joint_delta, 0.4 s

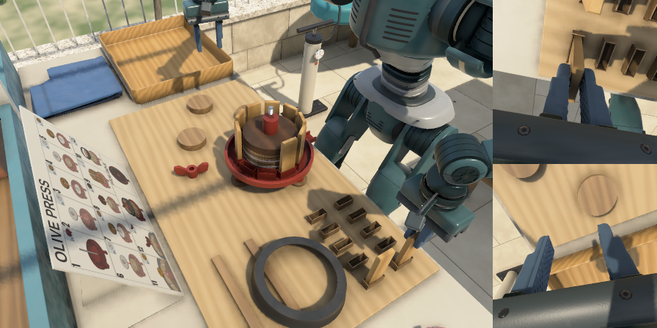R joints 112 73 -109 116 -83 89 -37, 390 -331 222, 0 0 -100, 98 -18 0, 47. L joints 100 88 -117 128 -101 77 40, 309 365 112, 0 1 -100, -2 -100 -1, 12. Torso joints 422. Base. Camera 768 524 694, -35 -61 -71, -86 51 -1

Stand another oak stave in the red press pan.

L506501507504507511501488 B500500500
